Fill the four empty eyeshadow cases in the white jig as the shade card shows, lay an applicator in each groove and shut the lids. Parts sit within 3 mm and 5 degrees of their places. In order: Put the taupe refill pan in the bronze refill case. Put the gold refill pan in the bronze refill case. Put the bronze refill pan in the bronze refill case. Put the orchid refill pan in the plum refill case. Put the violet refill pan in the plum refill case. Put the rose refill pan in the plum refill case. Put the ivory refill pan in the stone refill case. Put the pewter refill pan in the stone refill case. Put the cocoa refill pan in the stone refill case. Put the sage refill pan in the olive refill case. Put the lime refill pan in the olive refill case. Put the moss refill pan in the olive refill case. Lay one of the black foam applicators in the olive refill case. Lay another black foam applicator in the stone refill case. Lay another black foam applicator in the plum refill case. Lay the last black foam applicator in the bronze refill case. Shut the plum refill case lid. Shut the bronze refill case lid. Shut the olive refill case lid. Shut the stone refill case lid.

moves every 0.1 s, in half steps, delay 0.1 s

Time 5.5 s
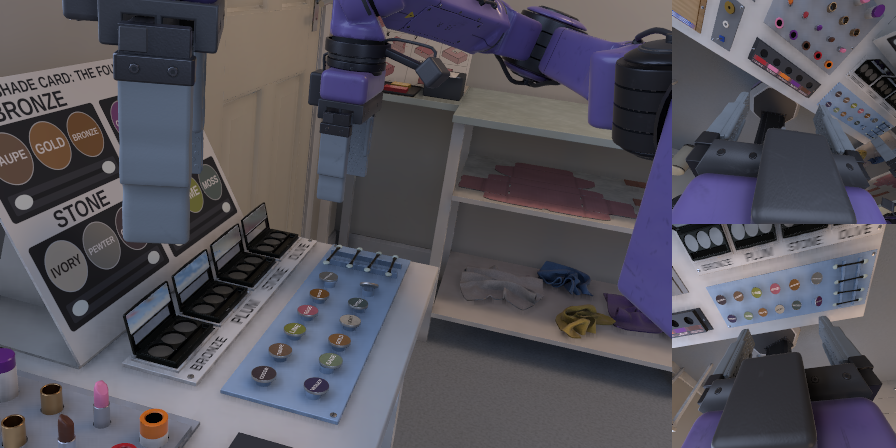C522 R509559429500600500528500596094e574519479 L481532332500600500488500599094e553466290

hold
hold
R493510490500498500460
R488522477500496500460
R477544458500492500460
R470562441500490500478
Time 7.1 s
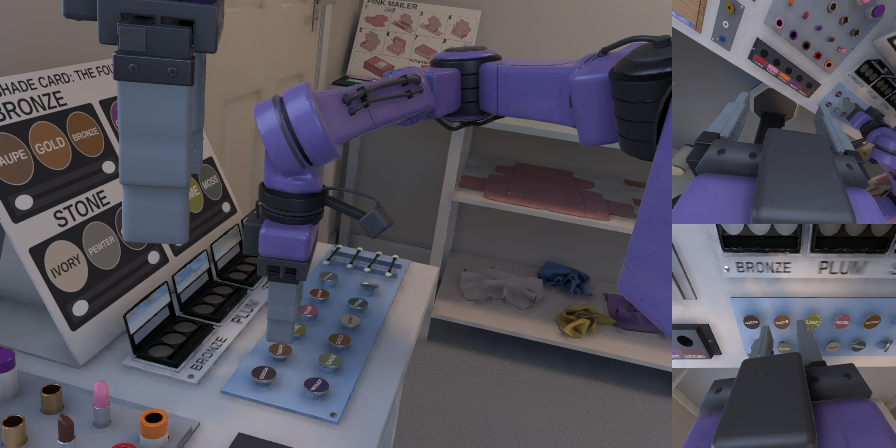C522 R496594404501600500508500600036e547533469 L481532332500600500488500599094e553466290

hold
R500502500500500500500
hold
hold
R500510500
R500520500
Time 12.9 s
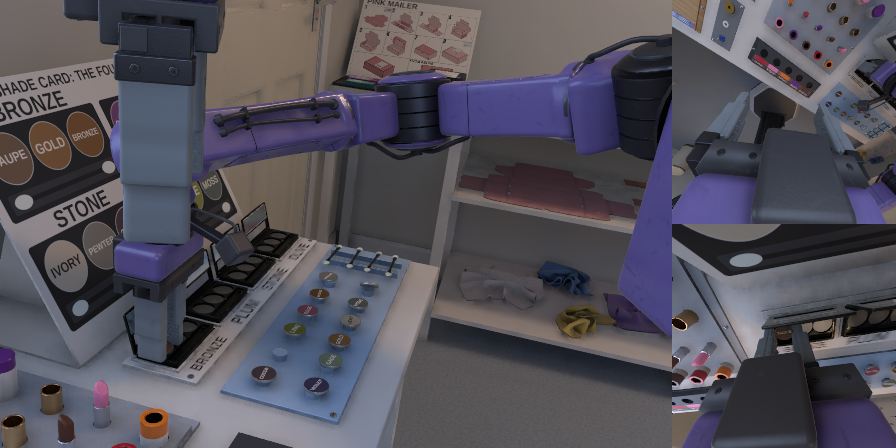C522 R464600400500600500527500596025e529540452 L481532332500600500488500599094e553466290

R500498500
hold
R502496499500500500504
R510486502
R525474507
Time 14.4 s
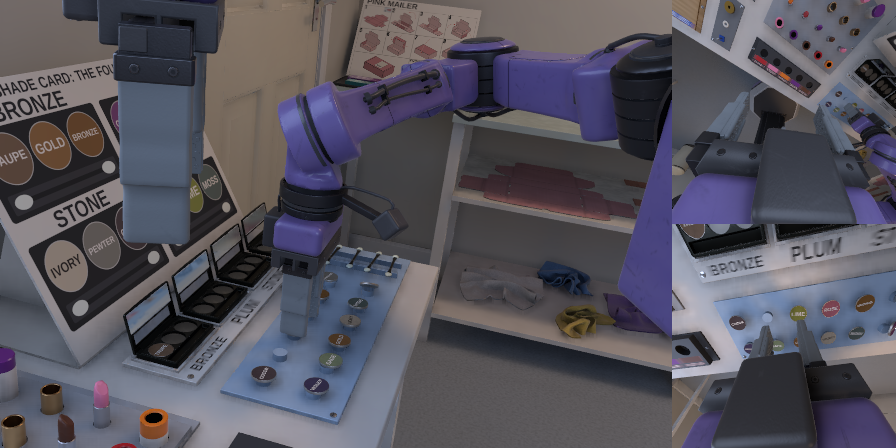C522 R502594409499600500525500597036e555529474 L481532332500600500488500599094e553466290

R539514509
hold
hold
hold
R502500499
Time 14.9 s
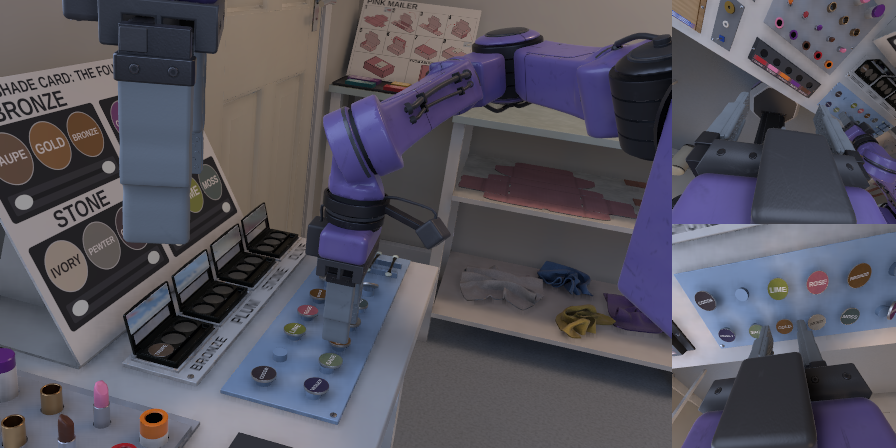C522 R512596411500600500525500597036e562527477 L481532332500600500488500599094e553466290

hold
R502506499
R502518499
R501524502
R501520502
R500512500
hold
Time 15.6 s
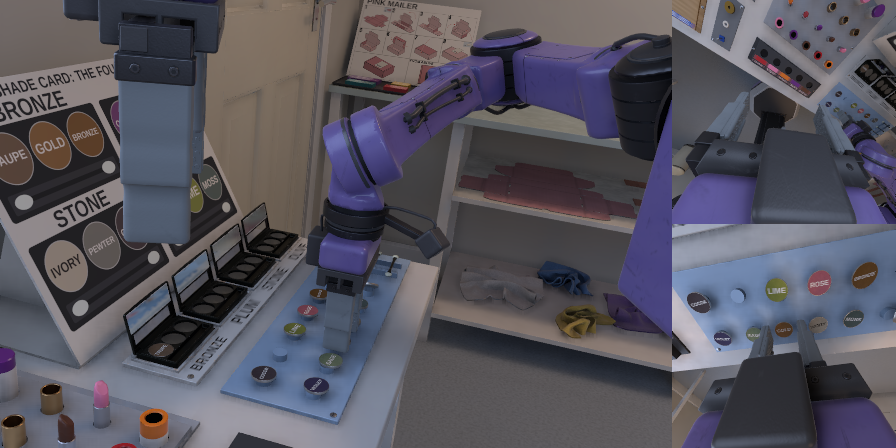C522 R512599411500600500525500597036e562527477 L481532332500600500488500599094e553466290

hold
hold
R500500500500500500487
hold
hold
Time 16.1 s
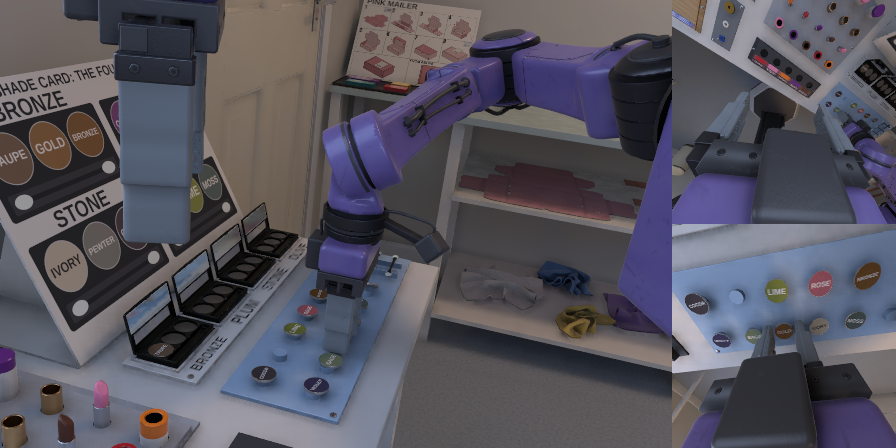C522 R512600411500600500525500597025e562527477 L481532332500600500488500599094e553466290

hold
hold
R500500500500500500497
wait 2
R491486500
R479474496
R447464493e471516489
R419464490500502500500e446524476
R392472489e427534464
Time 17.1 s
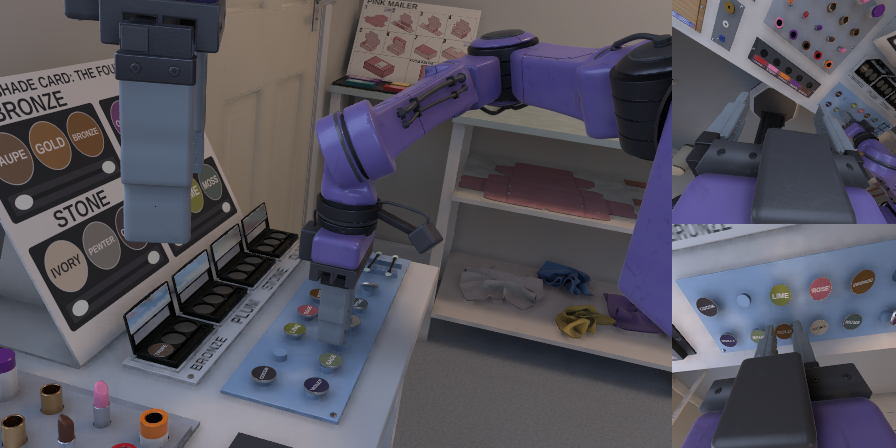C522 R509597411500600500525500597025e560528476 L481531332500600500488500599094e553466290

R378480486
R370490483500502500500
R370498483500504500500
R373506484
R382510486e429524437
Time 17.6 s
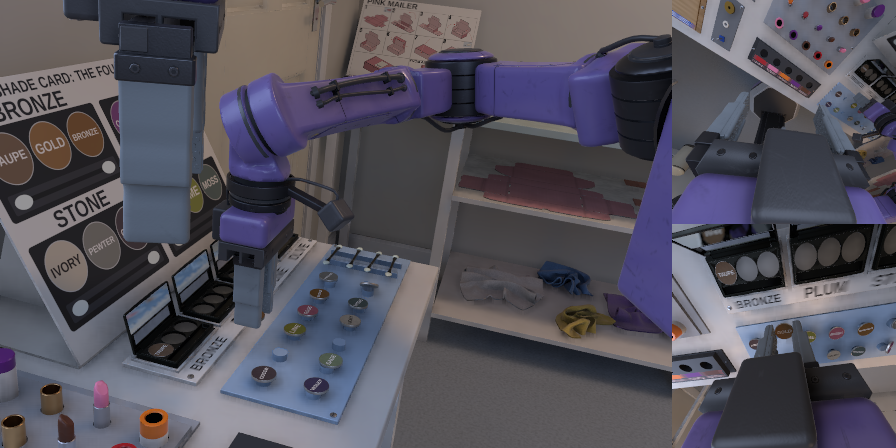C522 R485593408501600500526500596025e544534467 L481532332500600500488500599094e553466290

R407514488501502502500e446522447
R436516493
R465514496
R484508498
hold
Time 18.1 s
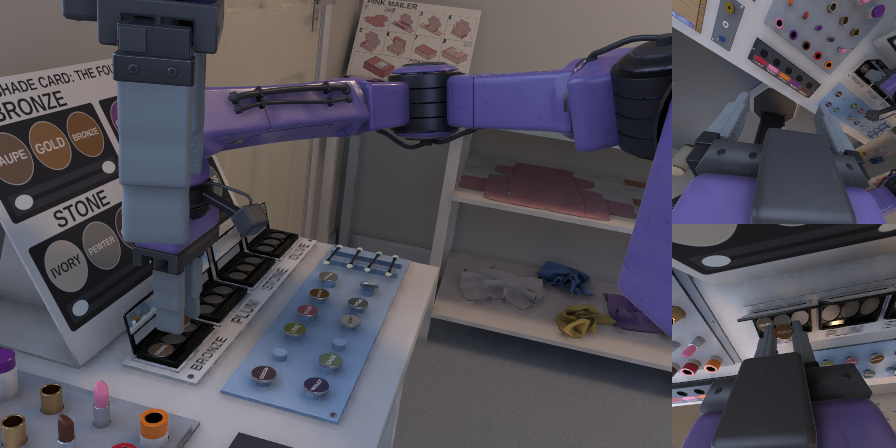C522 R467596406501600500528500596025e533538457 L481532332500600500488500599094e553466290

hold
R500500500501500502500
hold
hold
R500508500500502500500
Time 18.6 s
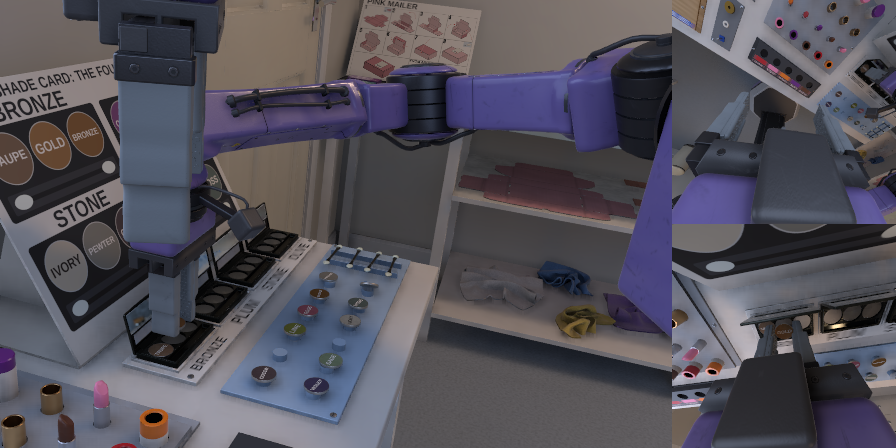C522 R466596406500600500528500596025e533538457 L481532332500600500488500599094e553466290

R502518499
R502522499500502500500
R502518499
R501510502
R500506500
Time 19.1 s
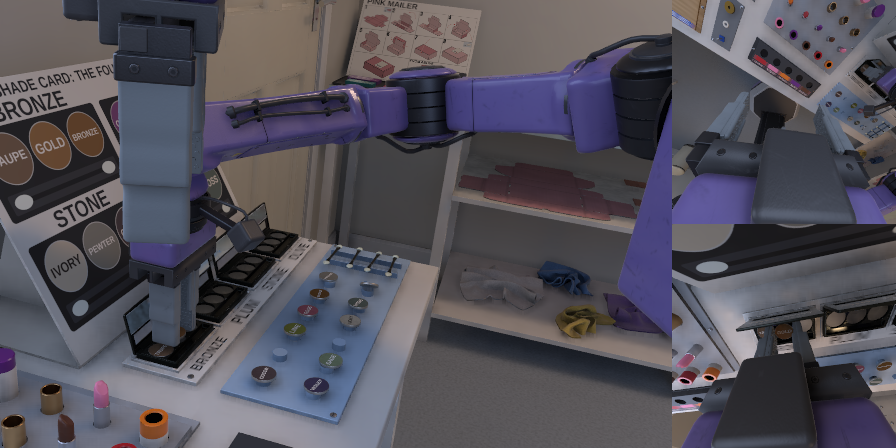C522 R466599406500600500529500596025e533539457 L481532332500600500488500599094e553466290

hold
hold
hold
R500500500500500500507
hold
hold
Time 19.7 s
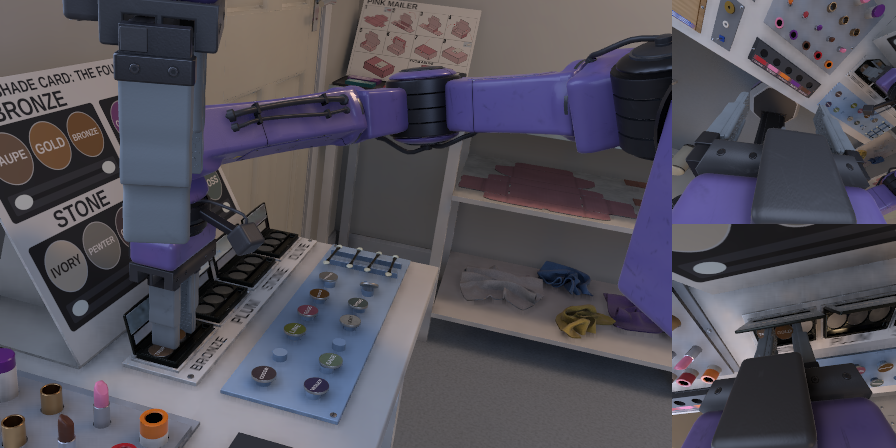C522 R466600406500600500529500596030e533539457 L481532332500600500488500599094e553466290

hold
R503496501500500500504
R510486507
R521474517500498500500
R545466537500496500500
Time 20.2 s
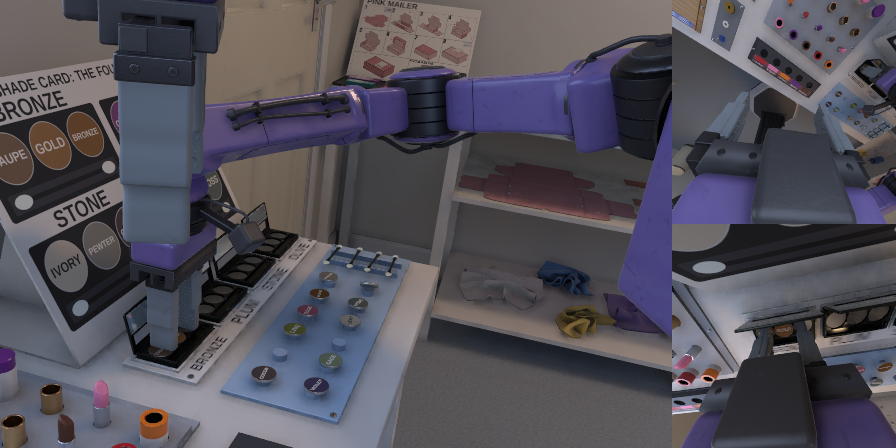C522 R466599406500600500529500596036e533539457 L481532332500600500488500599094e553466290

R572466558500492500500e570476565
R593474577500490500500e592472575
R605482585500488500500
R609492589499488498500
R611498589499488498500
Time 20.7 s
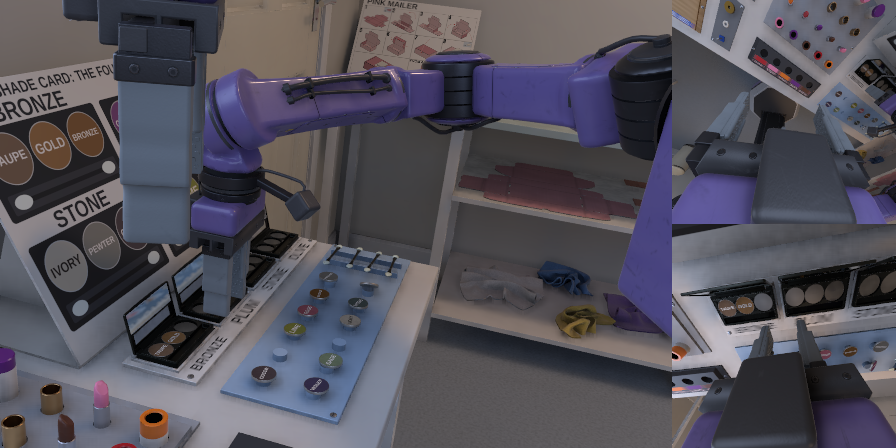C522 R480593418499600500524500597036e547534469 L481532332500600500488500599094e553466290

R609506588501488497500
R602512582501488497500
R581516565
R560518546499494498500
R533514525
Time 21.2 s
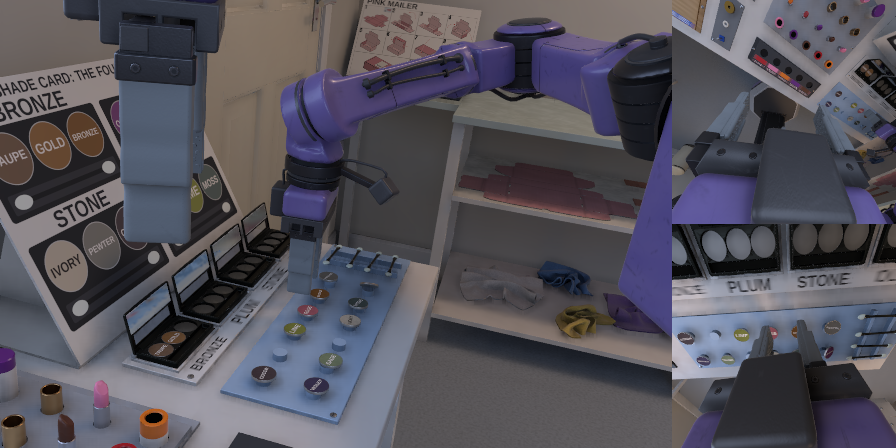C522 R501594435499600500516500599036e571522479 L481531332500600500488500599094e553466290

hold
hold
hold
hold
R500510500
R500520500
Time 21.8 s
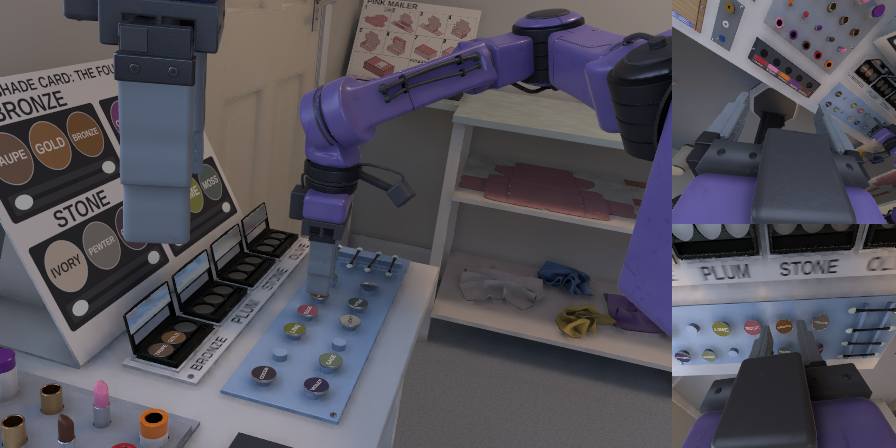C522 R506596438500600500515500599036e575520480 L481532332500600500488500599094e553466290

R502524499
R502518499
hold
hold
hold
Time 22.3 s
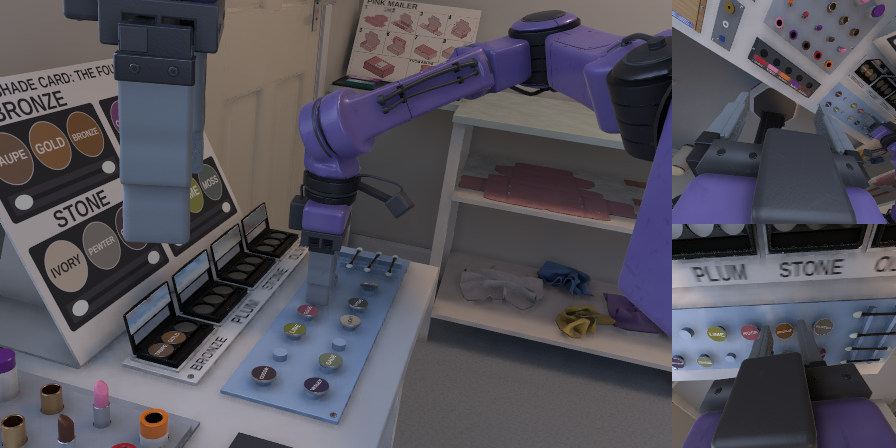C522 R506600438500600500515500599036e575520479 L481532332500600500488500599094e553466290

R500500500500500500487
hold
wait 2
R500500500502500499497
hold
hold
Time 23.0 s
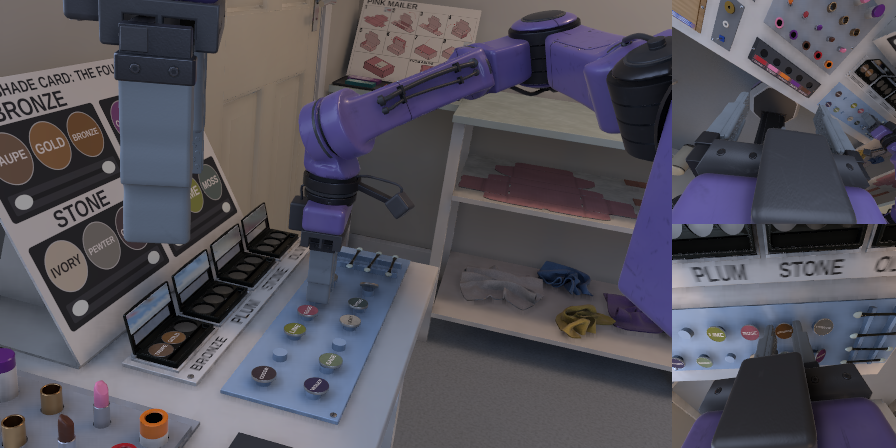C522 R506600438500600500515500599025e574520479 L481532332500600500488500599094e553466290

hold
R494488496
R482474488
R457464471498502501500
R431464454500504500500
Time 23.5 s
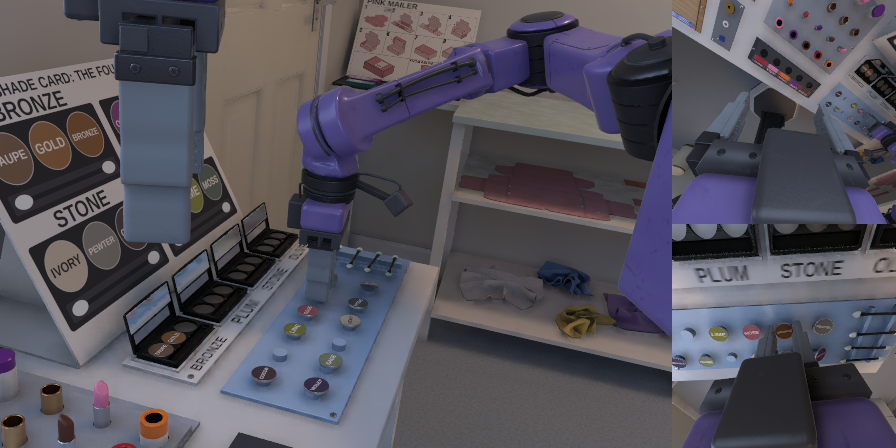C522 R505598438500600501515499599025e574521479 L481531332500600500488500599094e553466290

R412472438500508500500
R399482431500510500500
R393490427500512500500e387554452
R393498427501512502500e389554442
R398506427501512502500
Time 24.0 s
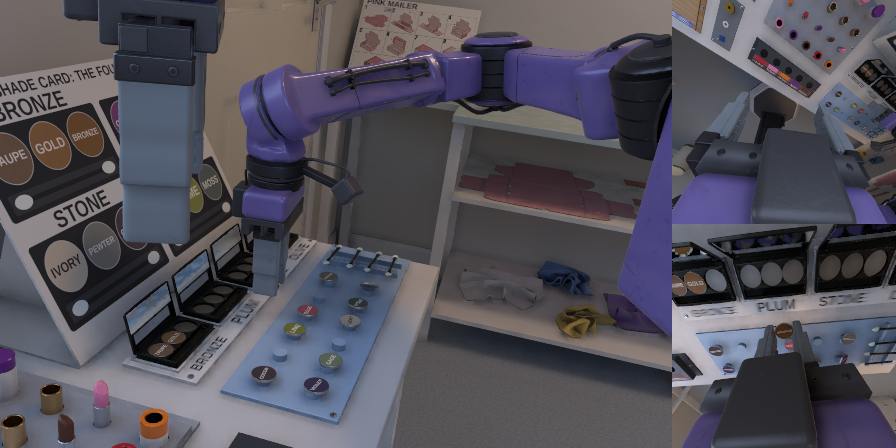C522 R487593426501600500520500598025e555529474 L481532332500600500488500599094e553466290

R405512433501512502500
R424514446501510502500
R447516464
R471512480499504503500
hold
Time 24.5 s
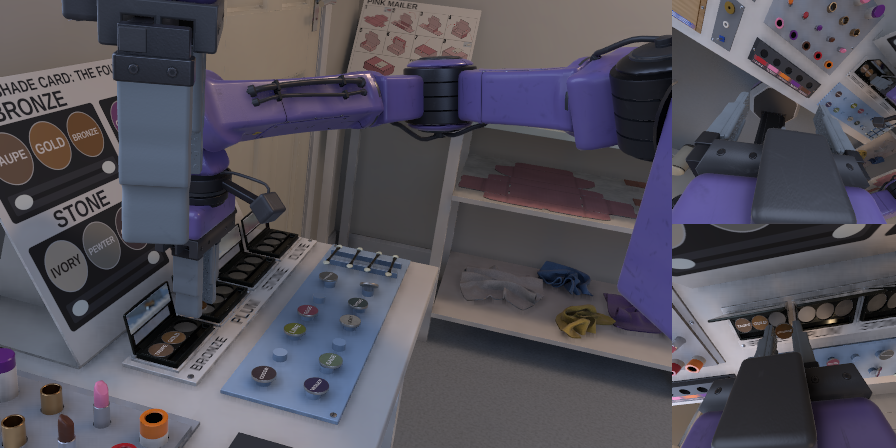C522 R469595414501600501527499596025e537536462 L481532332500600500488500599094e553466290

hold
hold
hold
R500510500
R500518500
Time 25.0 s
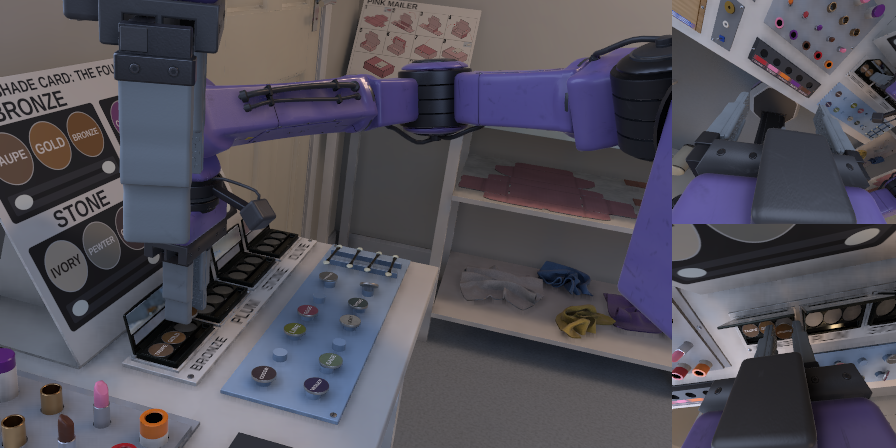C522 R468596413500600500528500596025e536537461 L481532332500600500488500599094e553466290

R501522502
R502518499
R502512499
hold
R500504500
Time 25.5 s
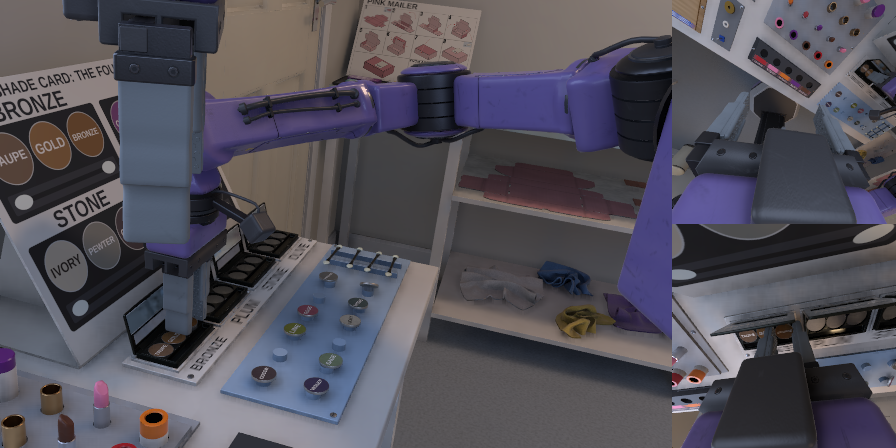C522 R468599413500600500528500596025e537538461 L481532332500600500488500599094e553466290

hold
hold
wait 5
R499498498e498508496
hold
hold
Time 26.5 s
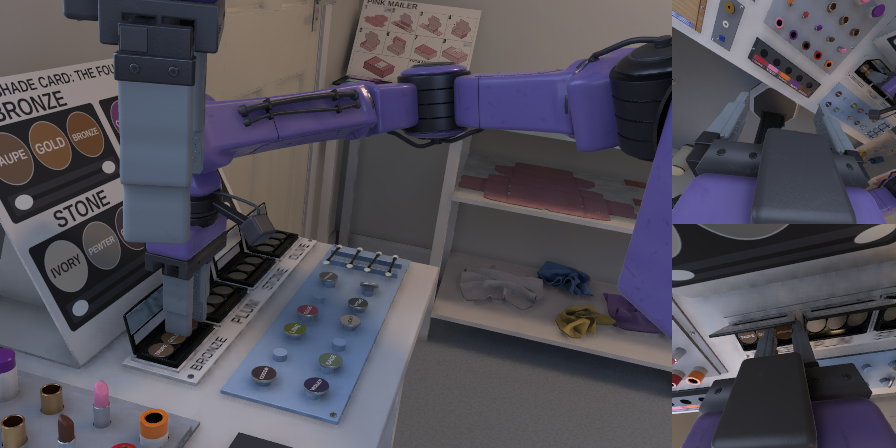C522 R468600413500600500528500596025e537538461 L481532332500600500488500599094e553466290

hold
hold
R500500500500500500507
hold
hold
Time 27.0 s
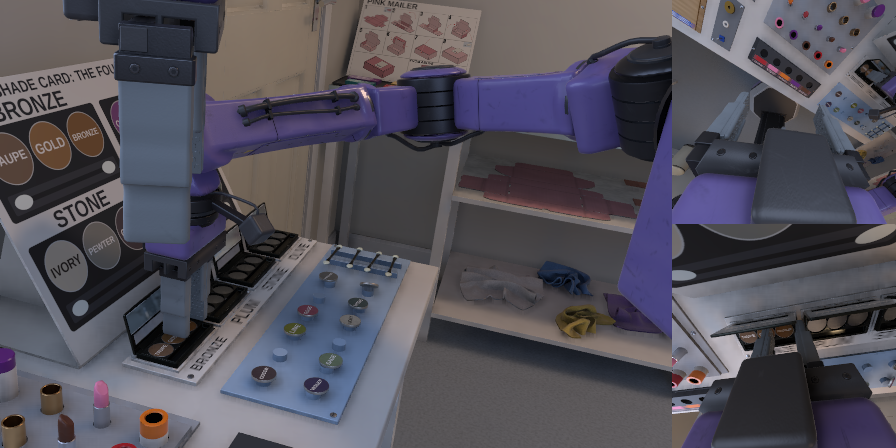C522 R468600413500600500528500596032e537539460 L481532332500600500488500599094e553466290

hold
R503498501499504498504
R511488504494516496500
R522478510487530490500
R547470527479544487500
R570470545476552485500
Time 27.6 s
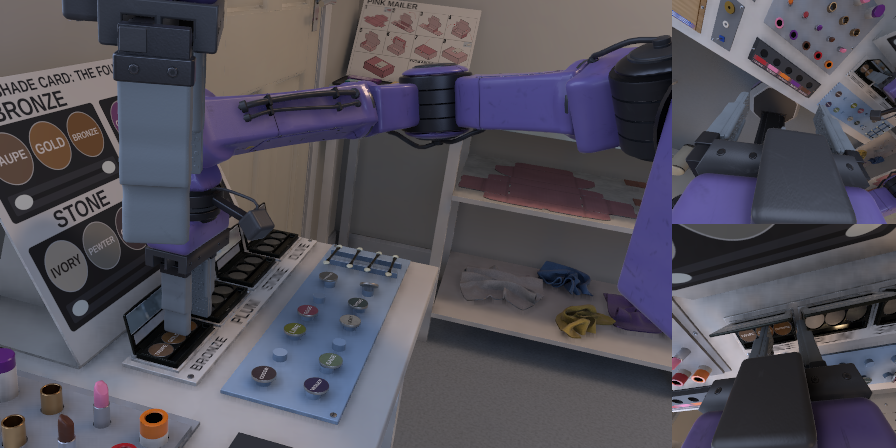C522 R469598413502600497535502594036e538538462 L481532332500600500488500599094e553466290

R592476560475556483500
R602482568472558482500
R608488571471560480500
R608492571470564481500
R608496571469564479500
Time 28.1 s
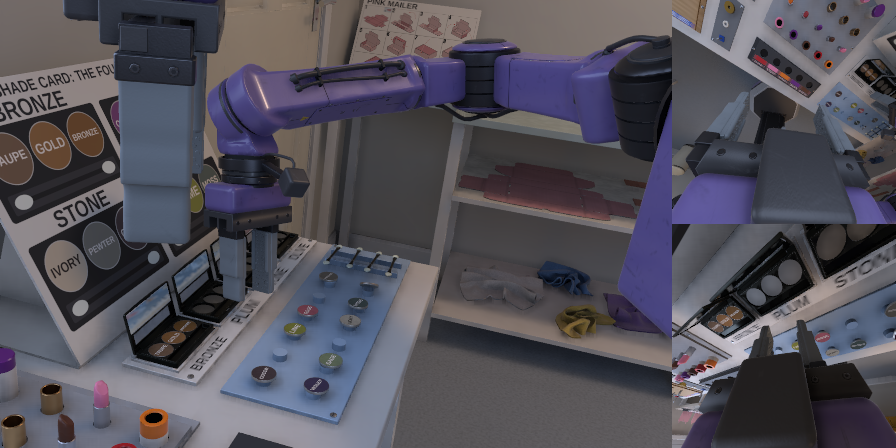C522 R486594424508597477568511572036e556529474 L481532332500600500488500599094e553466290

R606500571469564479500e626426523
R604502572471564478500e621424512
R602504573471562480500e616426501
R599508570472560482500
R591510567473558483500
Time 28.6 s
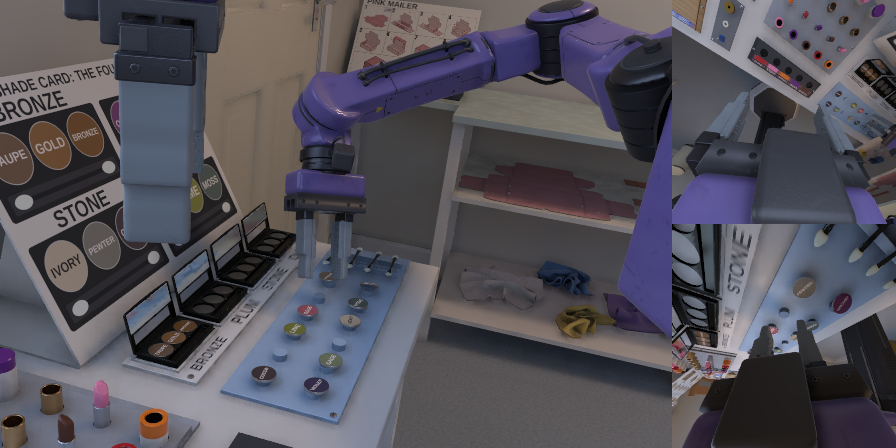C522 R508594439505589454594511532036e582515480 L481532332500600500488500599094e553466290

R572514554475554483500
R549514537477548484500
R526510519484532489500
hold
hold
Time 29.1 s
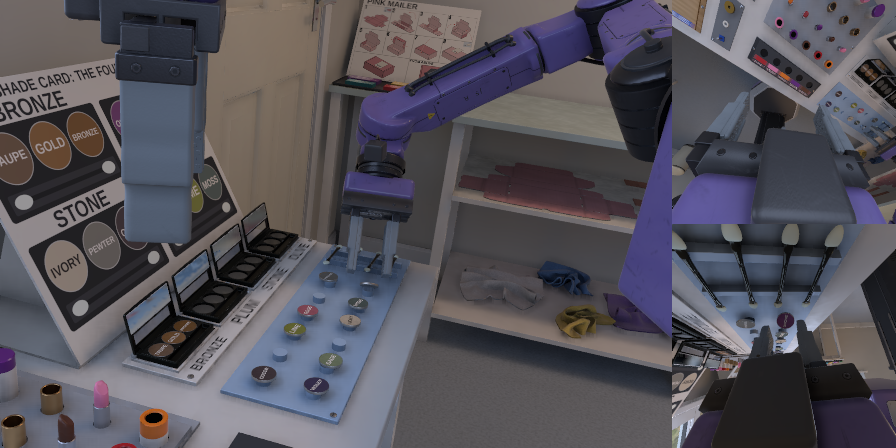C522 R522596449495579439600503494036e596508477 L481531332500600500488500599094e553466290

R503500501
hold
hold
R500508491504502498500
R500516485505504498500
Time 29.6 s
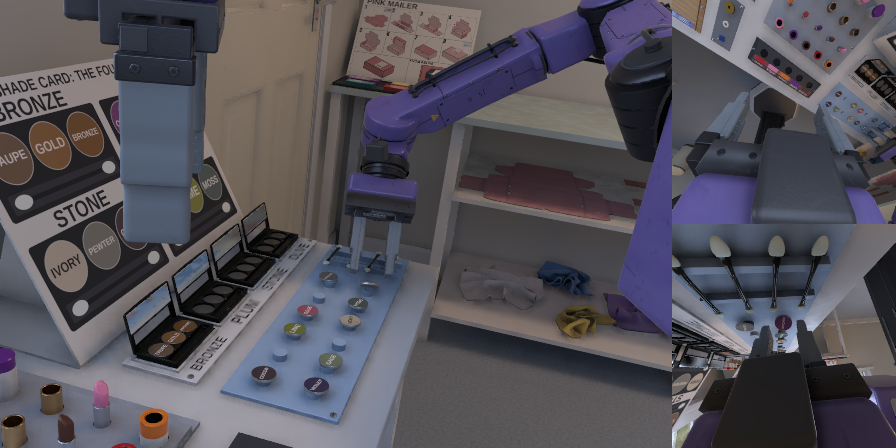C522 R522596449494579439600502492036e596508477 L481532332500600500488500599094e553466290

R499518483
R500514489
R499508494502500499500
hold
hold
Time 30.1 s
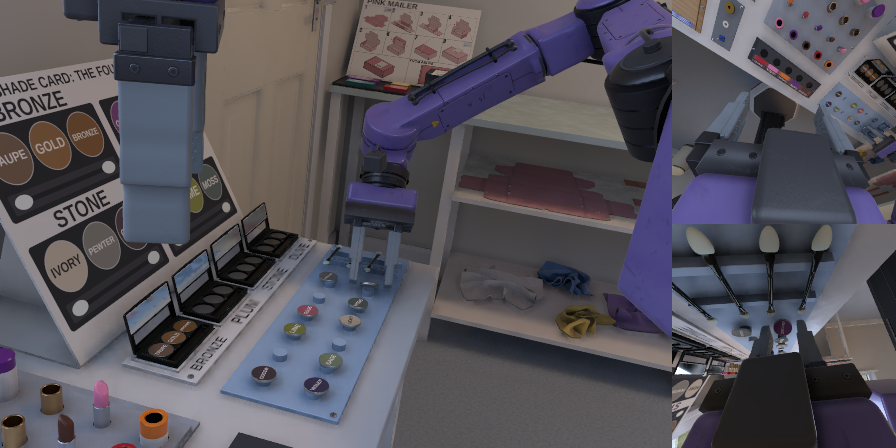C522 R522599447494580441600501491036e595508478 L481532332500600500488500599094e553466290

R500500500500500500487
hold
hold
hold
R500498500500500500497
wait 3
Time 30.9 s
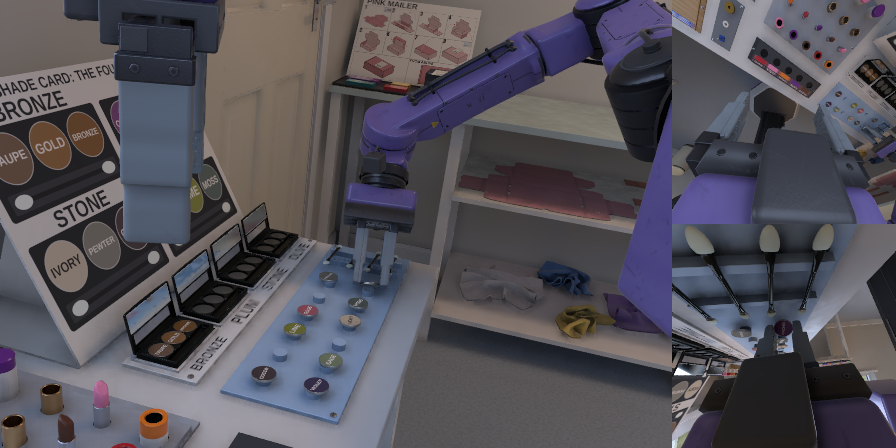C522 R522599447494580441600501491025e595508478 L481532332500600500488500599094e553466290

R502494504
R501488508502500499500
R502480514511500500500
R502476514522498499500
R502474504539496498500
R500476489552494494500
